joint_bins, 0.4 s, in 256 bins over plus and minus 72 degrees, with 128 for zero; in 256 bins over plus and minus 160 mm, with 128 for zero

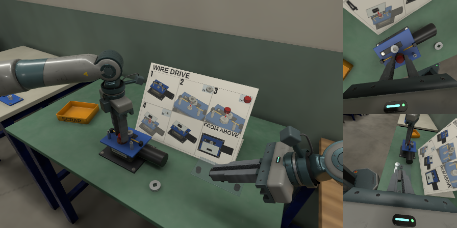R joints -5 70 15 112 -63 75 -55, 482 -393 1027, 25 76 -60, 95 -32 -1, 13. L joints 83 5 -83 77 -99 95 33, 636 -69 953, 0 0 -100, -63 -78 -1, 34. Torso joints 726. Base. Camera 142 -337 1445, 79 15 -60, 19 -98 2

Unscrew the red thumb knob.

128 128 128 128 128 128 128 1 130 128 124 128 131 125 44 67 128 128 128 128
